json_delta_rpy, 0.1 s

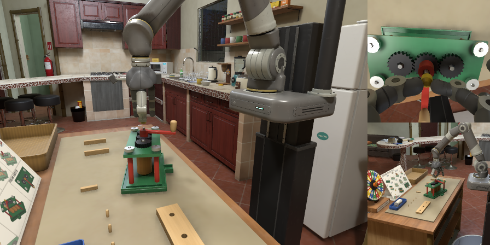R 511 -98 213, -1 -2 -100, -36 -93 3, 9, tips 0 -20 159, 30 95 176, 0 13 161, -30 95 176. Base. Camera 754 646 412, -46 -85 -26, -88 47 0

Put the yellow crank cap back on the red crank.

{"arm": {"position": {"x": 0.2, "y": 0.1, "z": -6.0}, "grip": 0.00}}
